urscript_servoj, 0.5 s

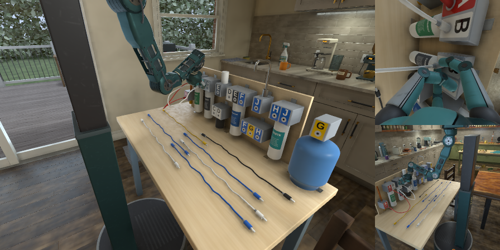R joints -16 16 101 29 -105 31, 543 207 251, 66 33 -67, 75 -38 55, 21, tips 0 29 107, 10 6 151, -14 8 152. Torso joints 819. Base. Camera -134 -735 579, 46 75 -46, 85 -52 0
servoj([-0.2786, 0.2827, 1.7667, 0.5101, -1.8280, 0.5494])
rq_move(219)
set_thumb([0.000, 0.029, 0.107])
set_index([0.010, 0.006, 0.151])
set_middle([-0.014, 0.008, 0.152])
set_torso([0.819])
set_base([0.000, 0.000, 0.0000])

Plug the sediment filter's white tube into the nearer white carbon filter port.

servoj([-0.2801, 0.2801, 1.7698, 0.5092, -1.8287, 0.5534])
rq_move(197)
set_index([0.022, 0.013, 0.149])
set_middle([-0.019, 0.011, 0.152])
